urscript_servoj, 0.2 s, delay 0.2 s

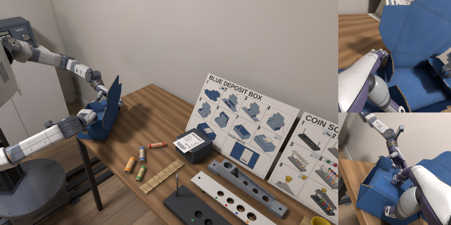R joints 49 40 -43 87 110 -69 -60, 554 -111 850, 1 42 -91, 4 91 42, 53, tips 15 12 125, 24 78 125, 6 81 125, -10 41 61, -21 40 56. L joints 39 47 -52 103 74 -30 54, 571 76 822, -6 -86 -51, -100 5 2, 96, tips 13 33 109, 20 -128 109, 4 -127 110, -12 -123 112, -29 -119 90. Torso joints 584. Base. Camera 962 -979 1553, -3 81 -58, 100 4 0
servoj([0.8542, 0.6938, -0.7535, 1.5182, 1.9257, -1.2113, -1.0554]) # right
rq_move(115) # right
set_thumb([0.015, 0.012, 0.125]) # right
set_index([0.024, 0.078, 0.125]) # right
set_middle([0.006, 0.081, 0.125]) # right
set_ring([-0.010, 0.041, 0.061]) # right
set_little([-0.021, 0.040, 0.056]) # right
servoj([0.6888, 0.8238, -0.9134, 1.7931, 1.2955, -0.5174, 0.9363]) # left
rq_move(0) # left
set_thumb([0.013, 0.033, 0.109]) # left
set_index([0.020, -0.128, 0.109]) # left
set_middle([0.004, -0.127, 0.110]) # left
set_ring([-0.012, -0.123, 0.112]) # left
set_little([-0.029, -0.119, 0.090]) # left
set_torso([0.584])
set_base([0.000, 0.000, 0.0000])

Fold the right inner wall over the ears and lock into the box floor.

servoj([0.8557, 0.6908, -0.7563, 1.5187, 1.9241, -1.2110, -1.0536]) # right
rq_move(113) # right
set_thumb([0.015, 0.013, 0.125]) # right
set_index([0.024, 0.080, 0.125]) # right
set_middle([0.006, 0.083, 0.125]) # right
set_ring([-0.010, 0.042, 0.059]) # right
set_little([-0.021, 0.040, 0.055]) # right
servoj([0.6887, 0.8200, -0.9147, 1.7941, 1.2881, -0.5186, 0.9430]) # left
set_thumb([0.015, 0.029, 0.111]) # left
set_index([0.021, -0.124, 0.112]) # left
set_ring([-0.012, -0.122, 0.112]) # left
set_base([0.000, 0.000, -0.0002])
